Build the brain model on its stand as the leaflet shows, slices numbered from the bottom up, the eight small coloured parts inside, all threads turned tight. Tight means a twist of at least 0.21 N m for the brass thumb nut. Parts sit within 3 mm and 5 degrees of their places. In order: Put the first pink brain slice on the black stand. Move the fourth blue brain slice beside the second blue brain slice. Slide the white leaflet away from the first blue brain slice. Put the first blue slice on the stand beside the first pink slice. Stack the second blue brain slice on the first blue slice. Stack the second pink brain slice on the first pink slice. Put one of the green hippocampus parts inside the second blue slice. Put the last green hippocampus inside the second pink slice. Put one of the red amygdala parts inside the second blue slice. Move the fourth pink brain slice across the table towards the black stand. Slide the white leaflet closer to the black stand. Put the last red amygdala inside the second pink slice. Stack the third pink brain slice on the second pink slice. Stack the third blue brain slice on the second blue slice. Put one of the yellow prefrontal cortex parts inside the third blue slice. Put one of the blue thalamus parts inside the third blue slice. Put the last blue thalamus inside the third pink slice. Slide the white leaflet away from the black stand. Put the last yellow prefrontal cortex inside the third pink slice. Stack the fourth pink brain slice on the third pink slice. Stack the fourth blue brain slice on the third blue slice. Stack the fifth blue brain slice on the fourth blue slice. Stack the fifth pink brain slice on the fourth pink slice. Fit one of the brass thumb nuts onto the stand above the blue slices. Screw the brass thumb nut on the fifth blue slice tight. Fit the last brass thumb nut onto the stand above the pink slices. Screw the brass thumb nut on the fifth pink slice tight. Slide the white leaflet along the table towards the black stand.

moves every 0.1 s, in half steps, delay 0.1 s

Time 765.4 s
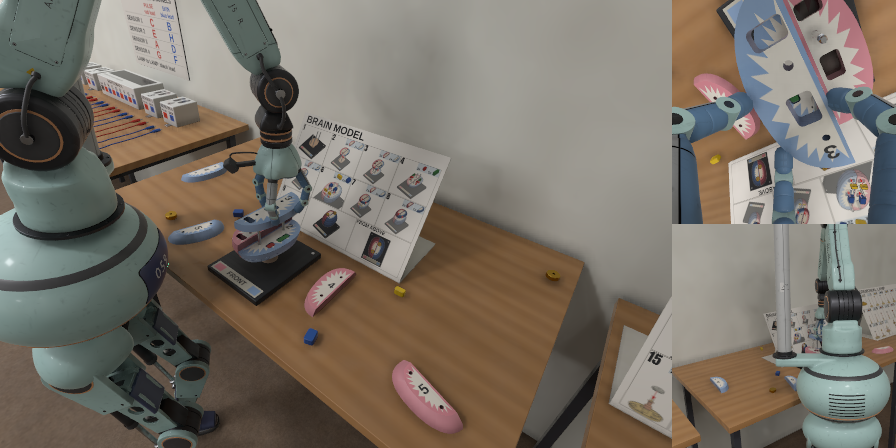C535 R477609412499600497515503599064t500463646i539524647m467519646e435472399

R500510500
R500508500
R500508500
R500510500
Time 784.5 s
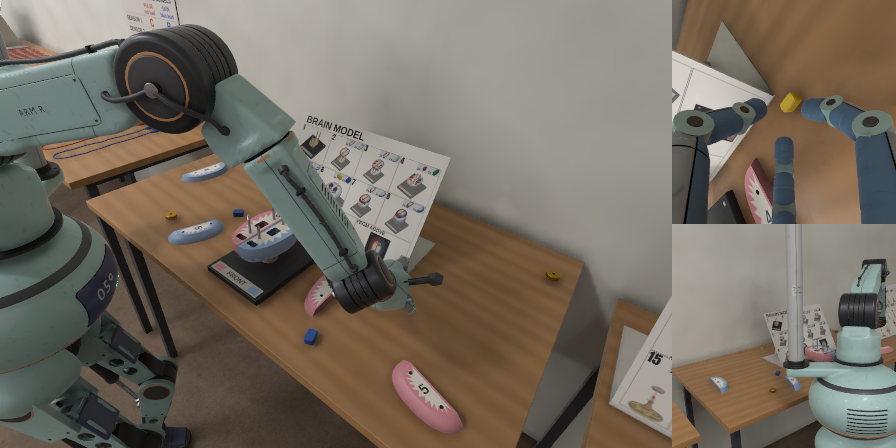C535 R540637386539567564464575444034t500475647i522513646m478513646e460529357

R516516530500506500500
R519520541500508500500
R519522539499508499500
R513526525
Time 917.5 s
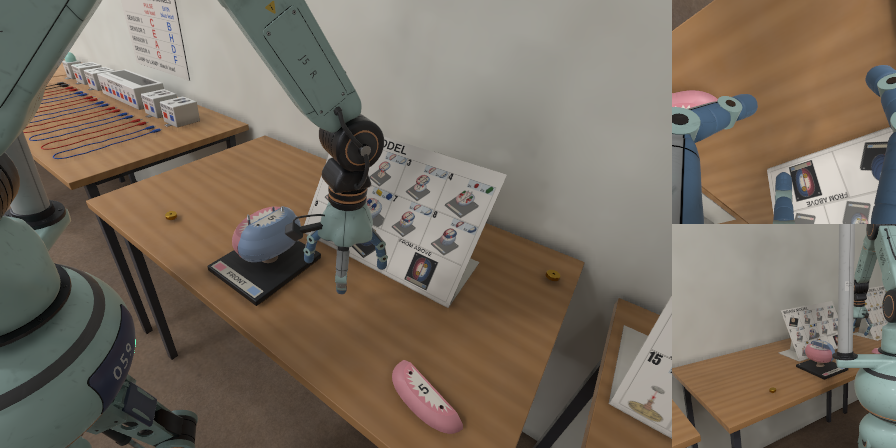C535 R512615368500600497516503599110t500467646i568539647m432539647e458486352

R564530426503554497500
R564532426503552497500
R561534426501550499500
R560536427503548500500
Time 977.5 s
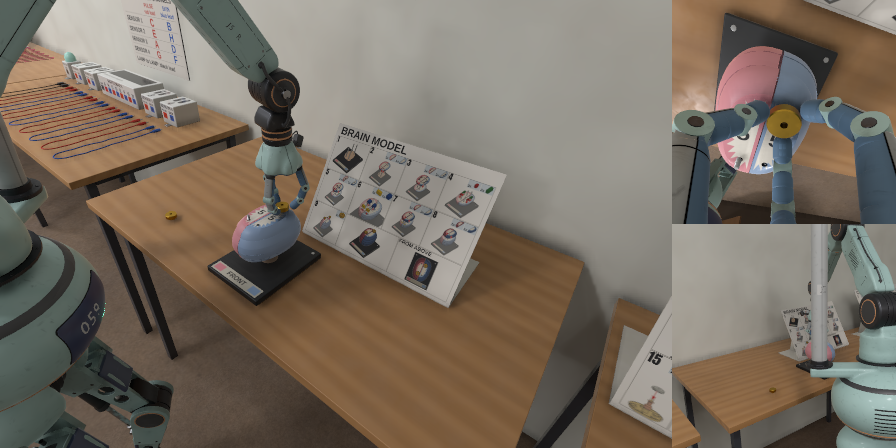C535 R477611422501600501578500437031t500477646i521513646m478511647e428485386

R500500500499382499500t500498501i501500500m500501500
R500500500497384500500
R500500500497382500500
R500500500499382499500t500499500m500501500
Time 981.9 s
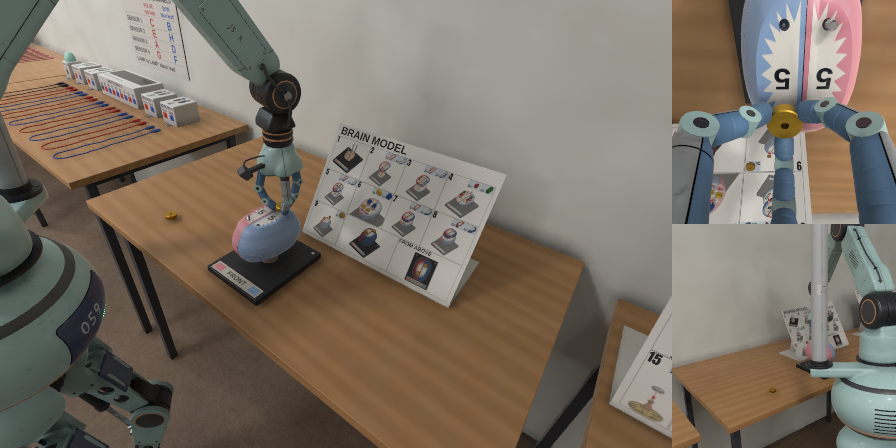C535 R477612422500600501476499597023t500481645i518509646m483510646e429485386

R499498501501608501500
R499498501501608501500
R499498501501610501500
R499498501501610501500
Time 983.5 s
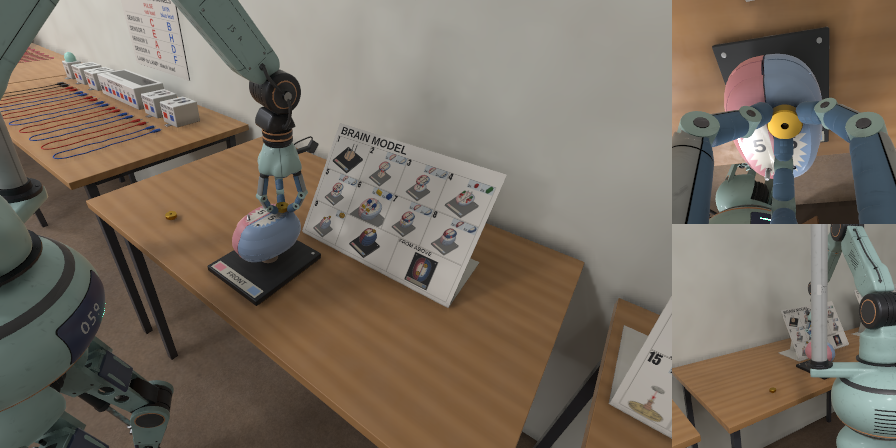C535 R477612422499600501501501400023t500481645i517510646m483509646e429486387

R501498499500608500500
R500498500500602500500
R500498500500566500500
hold
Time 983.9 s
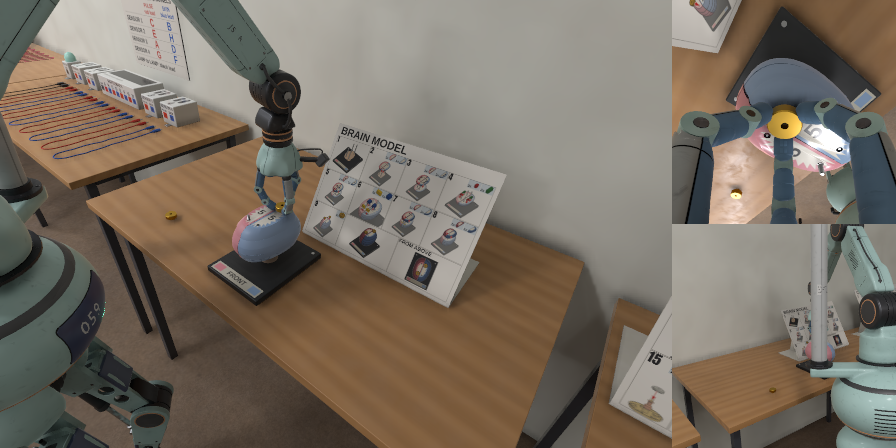C535 R477612422500600500438500421023t500481645i517510646m483509646e429486387

hold
R500498500501500499500
Rm530484479
hold
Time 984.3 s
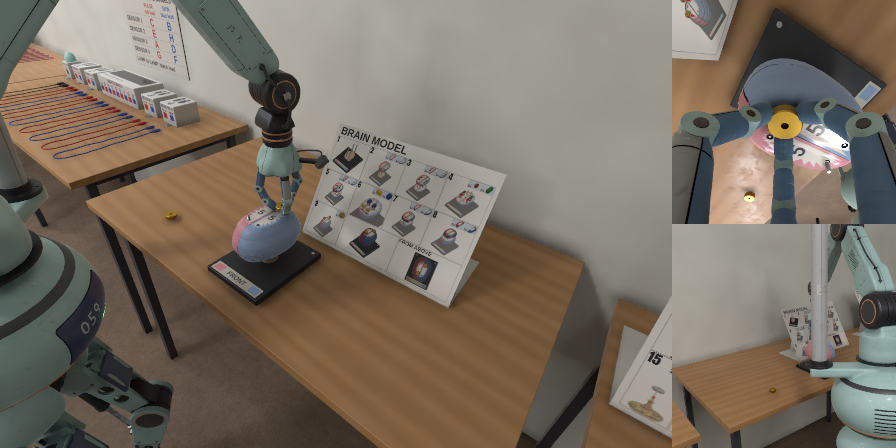C535 R477612422500600501437501422023t500481645i517510646m483509646e429485387

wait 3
R500496500
hold
hold
Rt500512495i483492492m517491491
Rt500499500i499500500m501500500
R500496500500498500500t500498500i502501500m498501500
R500498500500490500500t500497500i503502500m497501500
R500500500500450500500
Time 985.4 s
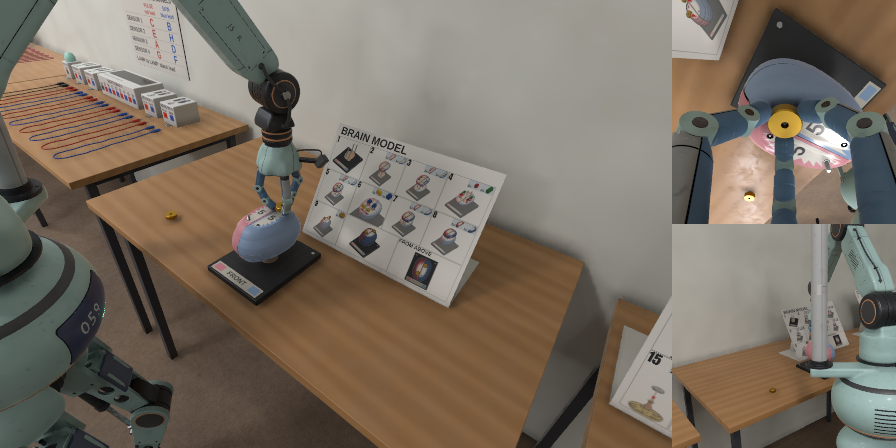C535 R477612422500600501438501421028t500479646i520511647m481511647e429485386

R499500499499408499500
R499500499499386499500m499501500
R500500500499382499500t500498500m498501500
R501500499499384499500i501500500
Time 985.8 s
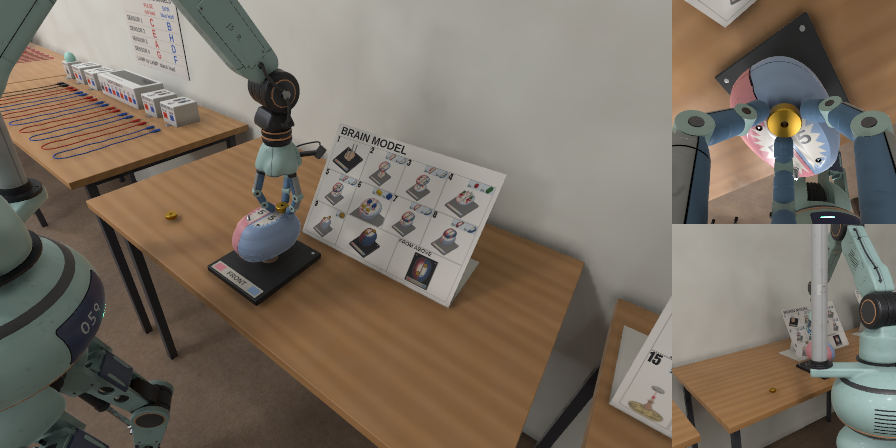C535 R477612422500600501491501400031t500477646i521512646m480512647e428485386

R500500500499384499500
R500500500499382499500t500499501
R500500500499382499500
R500500500499384499500
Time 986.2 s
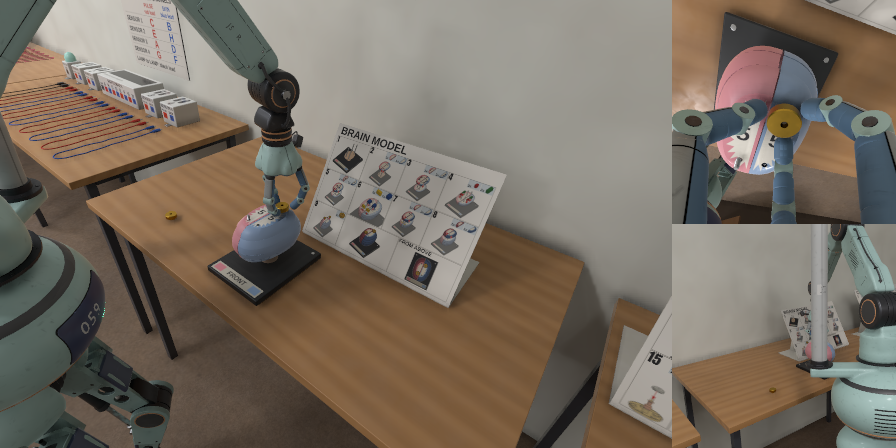C535 R477612422501600501578500438034t500475646i522512646m478512647e428485386

R500500500497382500500
R500500500497382500500
R500500500500382500500
R500500500500382500500
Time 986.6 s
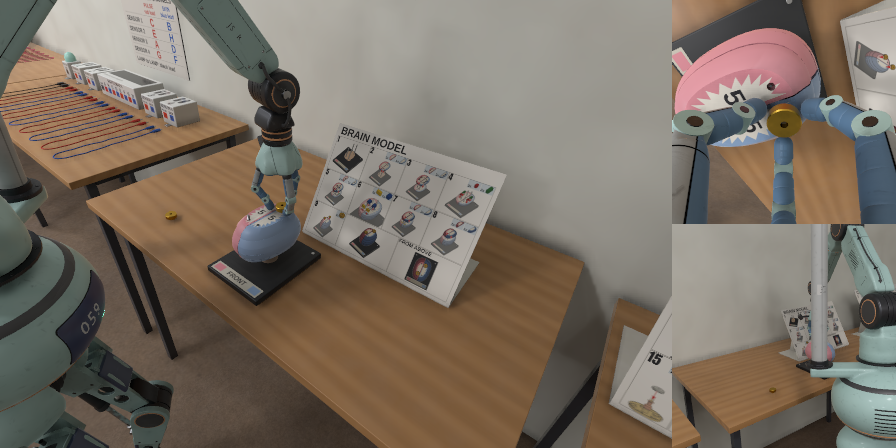C535 R477612422500600500600500510034t500475647i522512646m478512647e429485386

R500500500499382499500
R500500500499382499500
R500500500499382499500
R501500501499384499500
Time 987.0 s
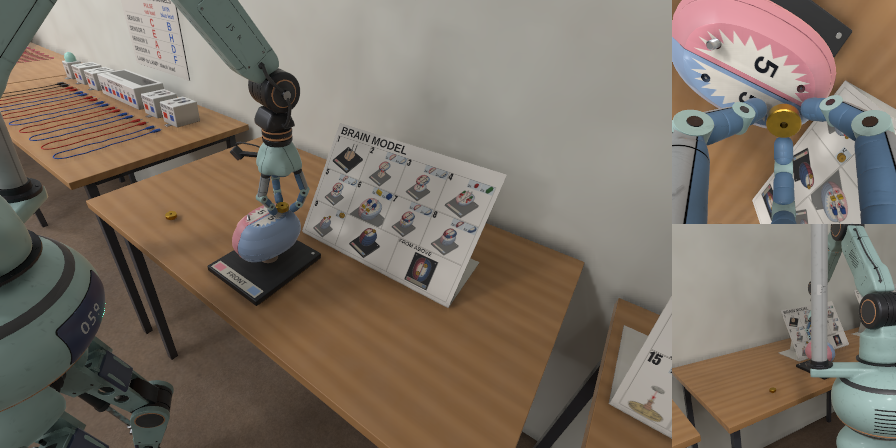C535 R477612422500600501555499583034t500475647i522512646m478512647e429485386

R500500500499382499500
R500500500499380499500
R500500500499382499500
R500500500499382499500
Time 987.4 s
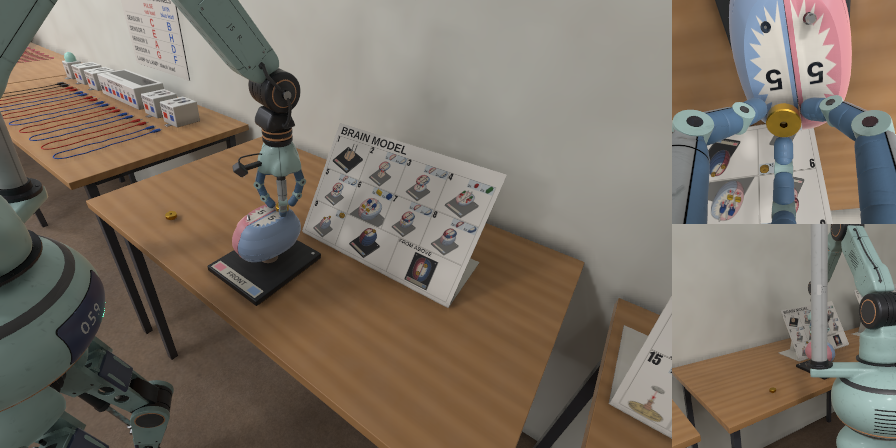C535 R477612422500600501471499596034t500475647i522512646m478512647e429485386

R500500500499384499500
R500500500499382499500
R500500500499382499500
R500500500499382499500
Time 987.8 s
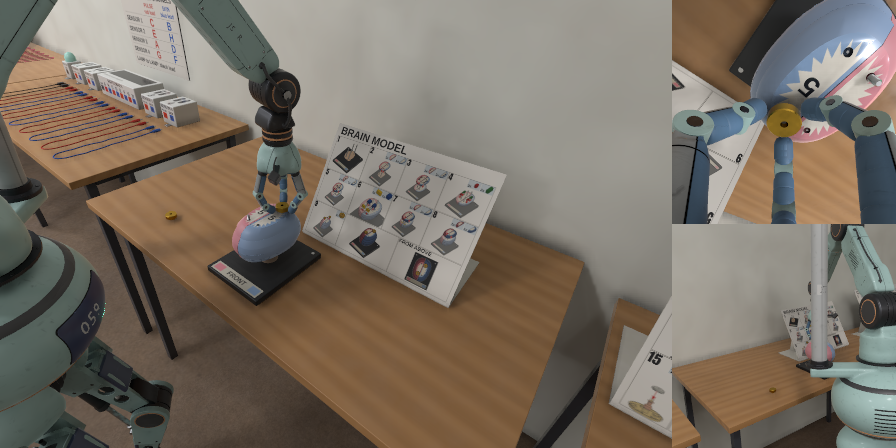C535 R477612422500600501404500527034t500475647i522512646m478512647e429485386

R500500500500390500500
R500500500500430500500
hold
hold
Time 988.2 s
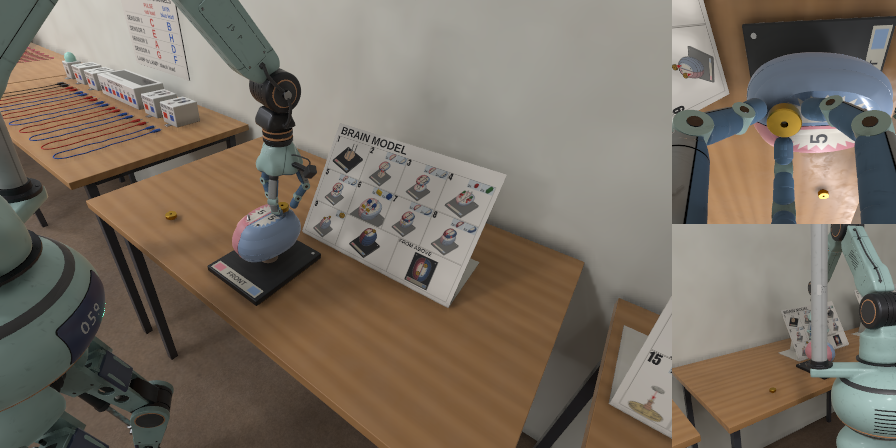C535 R477612422500600501406500466034t500475647i522512646m478512647e429485386

hold
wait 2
R500502500
hold
hold
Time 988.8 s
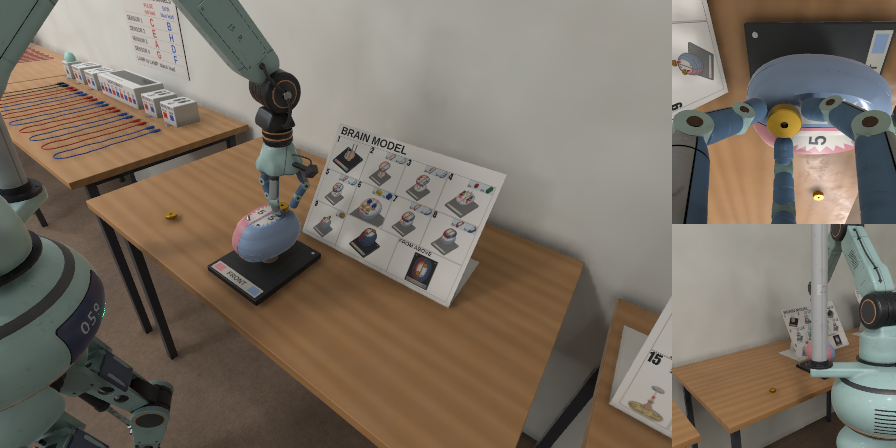C535 R477612422500600501406500465034t500475647i522512646m478512647e429485386

hold
Rt500506500i496498500m505498500
hold
Rt500506500i496498500m505498500
Rt500501500i498499500m505497500
R500500500500502500500t500507497i493496497m507496497
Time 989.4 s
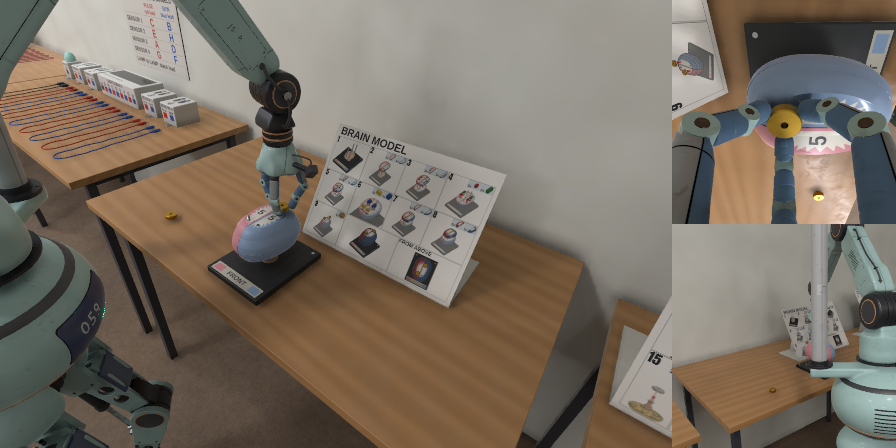C535 R477612422500600501406500465027t500479647i519511647m481511647e429485386

R500500500500508500500t500516492i481489490m519489489
R500500500500542500500t500520490i477487486m523487485
R500500500500578500500
R499500499501596501500m521487487
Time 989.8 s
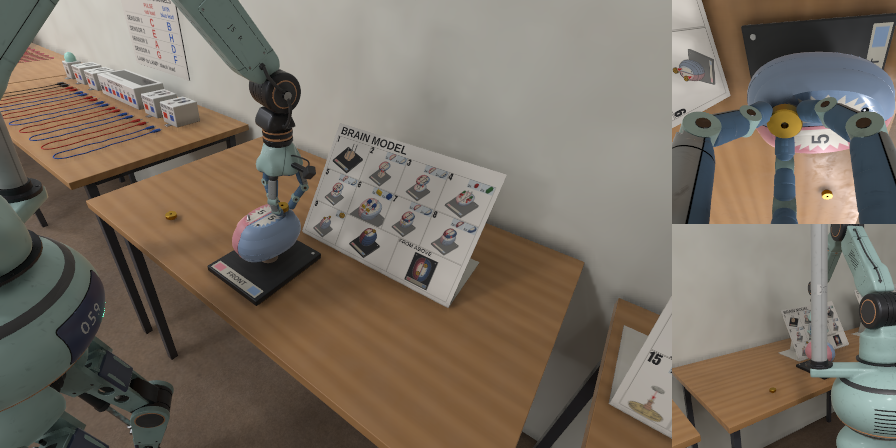C535 R477612422500600501402500478024t500481647i518510646m484511646e429486387

R499498499501600501500t500521489i475486484m523485484
R500498500501600501500t500523488i472485482m526483482
R500498500501598501500t500525486i470483479m528482479
R499498499501600501500
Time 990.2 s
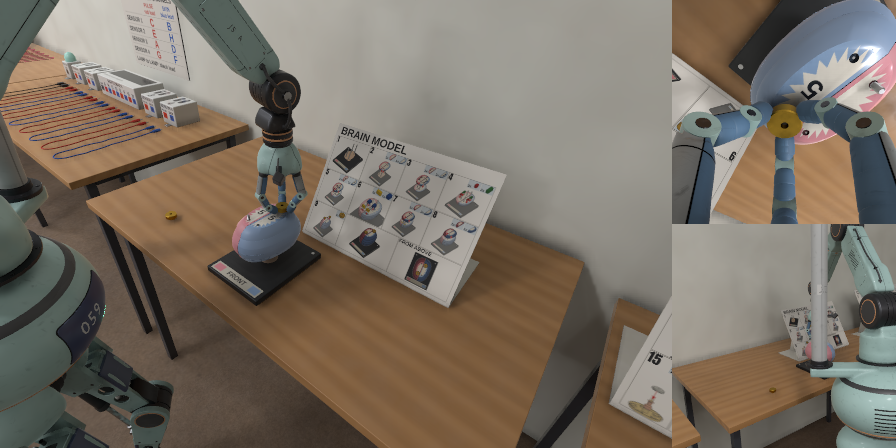C535 R477612422500600501413500549023t500481646i518510646m484510646e429485386

R500498500501600501500
R499498501501600501500
R499498501501600501500
R499498501501600501500
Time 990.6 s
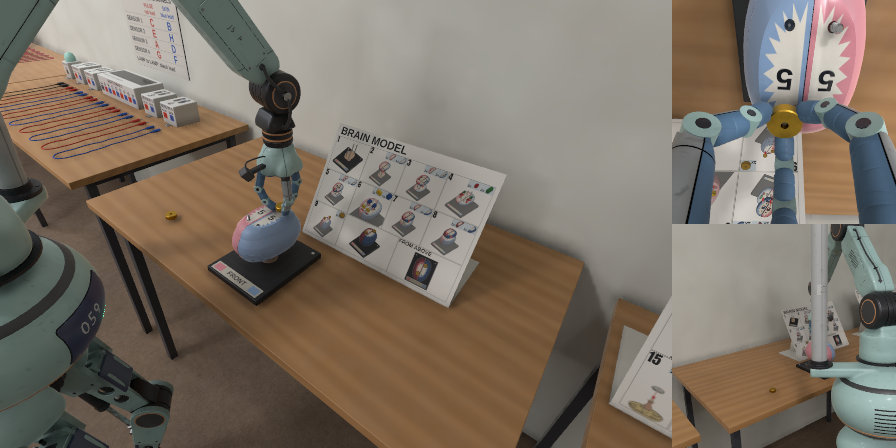C535 R477612422500600501479499598023t500481646i518510646m483510646e429485386

R499498501501600501500
R499498501501600501500
R500498500501598501500
R500498500501598501500
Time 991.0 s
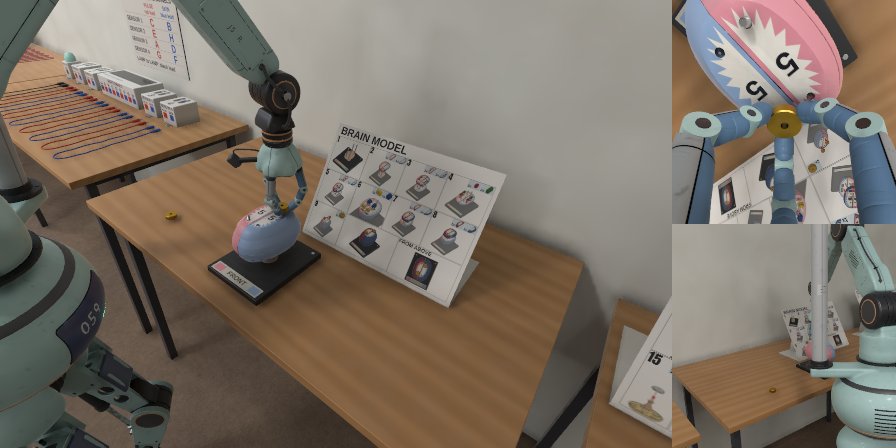C535 R477612422500600501543499590023t500481646i518510646m483510646e429485386

R500498503501598501500
R500498503501586501500
R500498503501574499500
R501498501501568499500
